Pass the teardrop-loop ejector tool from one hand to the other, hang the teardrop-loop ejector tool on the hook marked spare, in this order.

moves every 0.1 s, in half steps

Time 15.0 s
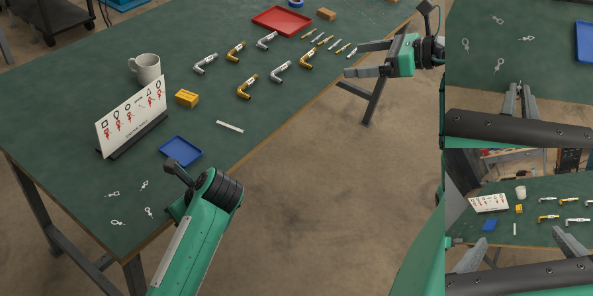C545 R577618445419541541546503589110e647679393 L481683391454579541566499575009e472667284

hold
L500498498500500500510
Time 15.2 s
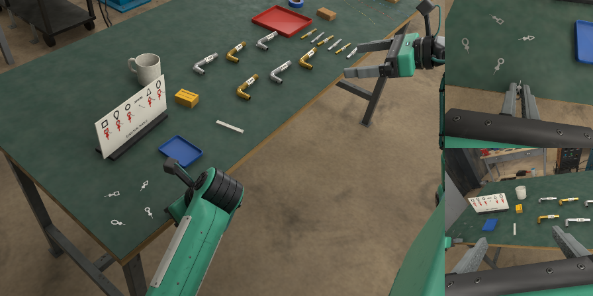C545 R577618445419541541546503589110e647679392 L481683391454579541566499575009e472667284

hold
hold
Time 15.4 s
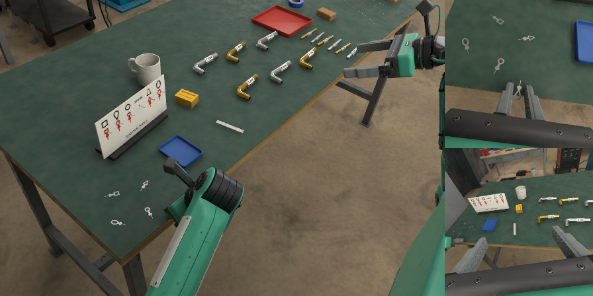C545 R577618445419542541546503589110e647679393 L481683391454579541566499575019e472667284

hold
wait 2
L501498496e490486502
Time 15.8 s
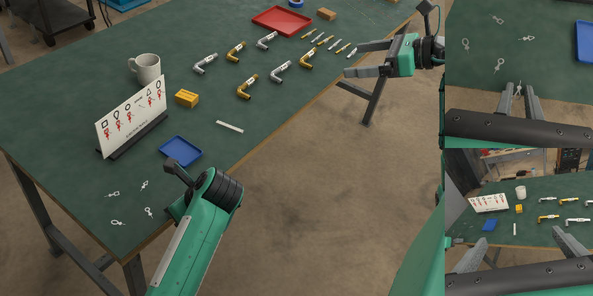C545 R577618445419541541546503589110e647679393 L481683391454579541566499575019e472667284

L505496493498500500500e483480504
L510496489e485482504
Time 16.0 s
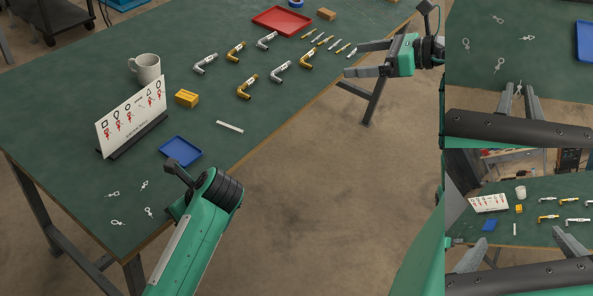C545 R577618445419541541546502589110e647679392 L481683390454579541566500575019e470665284

L512498490e488486502
L512502488500498500500e490488501
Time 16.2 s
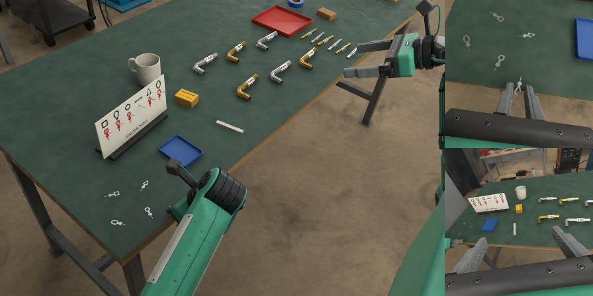C545 R577618445419541541546503589110e647679393 L482683389454579540566500575019e468663284

L510506487e492490501
L507512491e492490499
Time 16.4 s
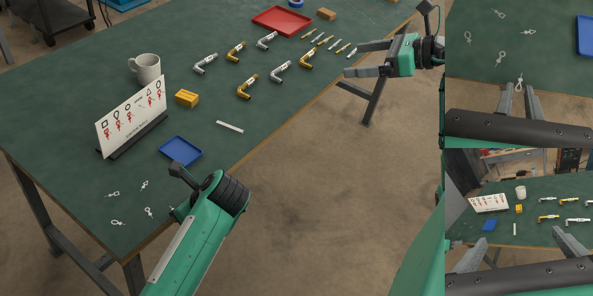C545 R577618445419541541546503589110e647679393 L483684388454579540565500576019e467662284

L505512493e492490501
L505508495e492488501
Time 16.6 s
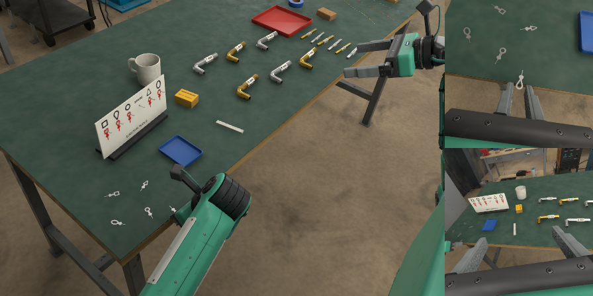C545 R577618445419541541546503589110e647679393 L484686388454579540565500576019e466661284

L503504496e493490503
hold
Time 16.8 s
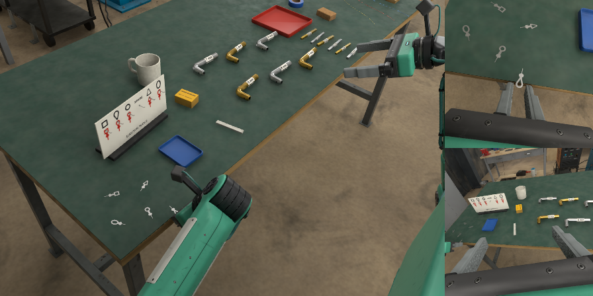C545 R577618445419541541546503589110e647679393 L484686388454579540565500576019e465660284

hold
hold
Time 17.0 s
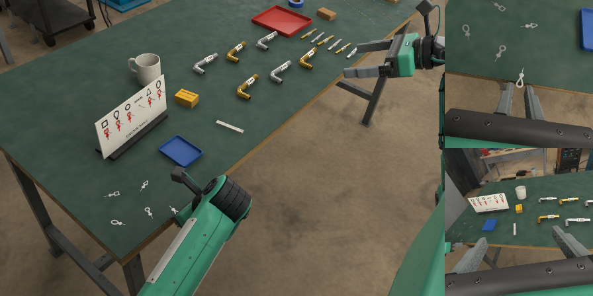C545 R577618445419542541546503589110e647679393 L484687388454579540565500576019e465660284

Le497492504
L498496498e491484505
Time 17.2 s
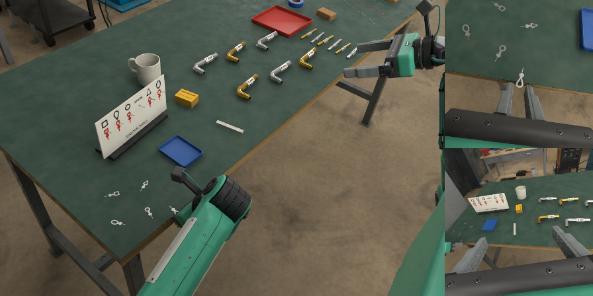C545 R577618445419541541546503589110e647679393 L484687387454579540566500576019e465659284

Le489480504
L498496498
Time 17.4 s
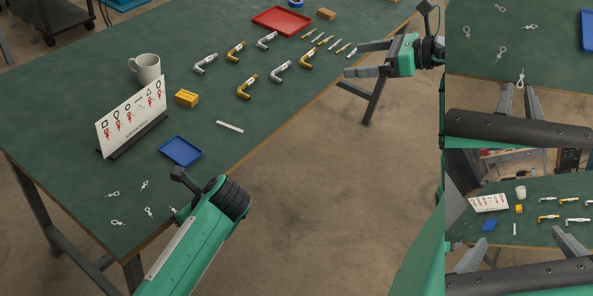C545 R577618445419541541546503589110e647679393 L484686388454579540565500576019e463657284

Le495488505
L500498498
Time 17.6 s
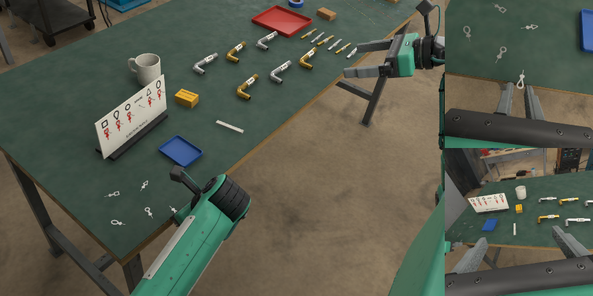C545 R577618445419542541546503589110e647679392 L484686388454579540565500576019e463656284

hold
hold
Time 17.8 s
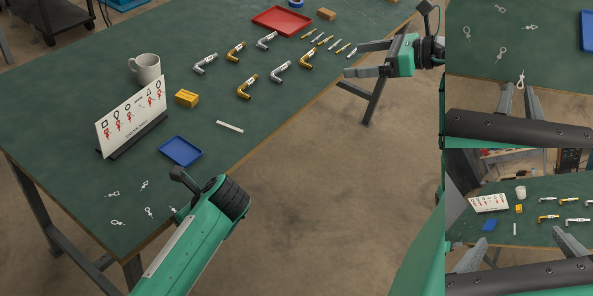C545 R577618445419542541546503589110e647679392 L484686388454579540566500576019e462656284

L500498498500500500490
hold
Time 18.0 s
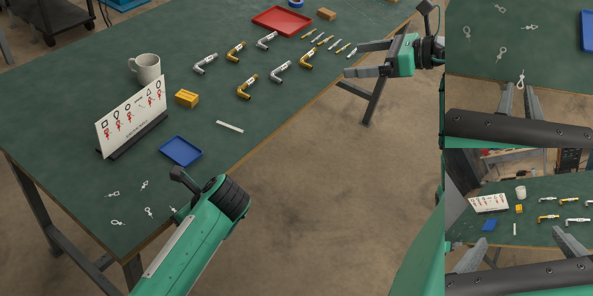C545 R577618445419542541546503589110e647679392 L484686388454579540565500576011e462656284

hold
hold
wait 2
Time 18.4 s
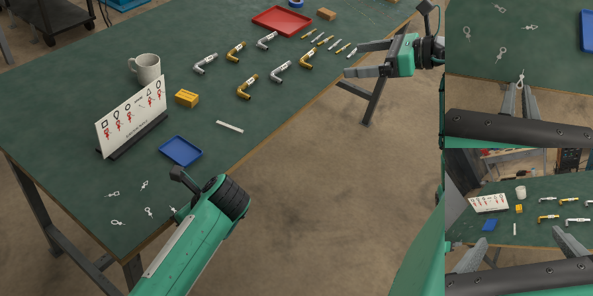C545 R577618445419542541546503589110e647679392 L484686388454579540566500576011e462655284

R485502494502496500460 L502494498e497492504
R467508489506490501460 L502490498e491482507
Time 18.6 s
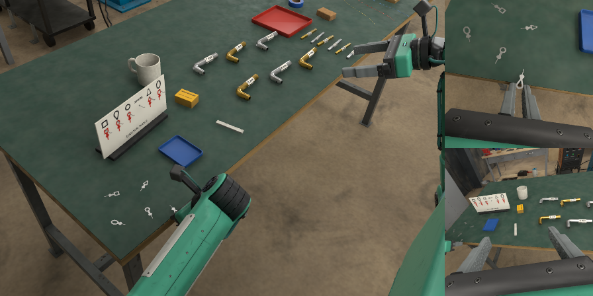C545 R575618445418541540544502590087e647679392 L484686388454579540566500576011e462655285

R444516484510480501460 L500484498e489474508
R424522481512474502460 L498474498e487470508
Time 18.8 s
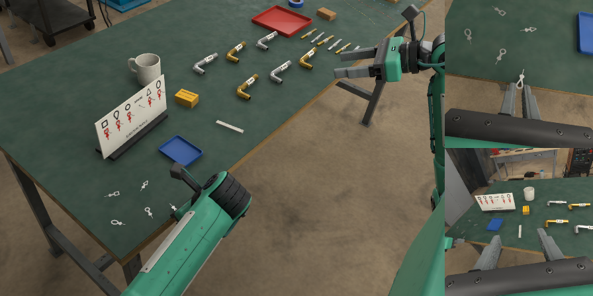C545 R567621443415539534537498593051e645680392 L484684388454579540566500575011e461652285

R412524479514470502464 L498464500501498494500e483462508
R408526476516468502500 L495462503502494488500e481458507
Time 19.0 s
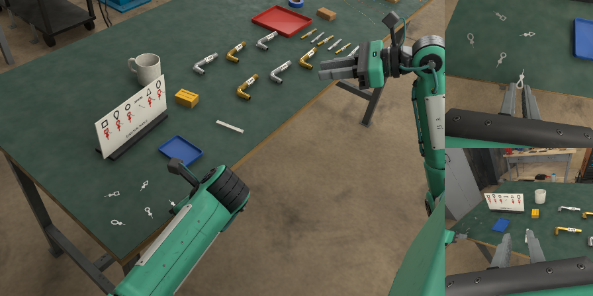C545 R557624441411537526526493596026e642682392 L484680388456580540565498576011e459648286

R407528474516468502500 L493464509504490476500e488476502
R409528474516468502500 L488470514507486465500e497500495
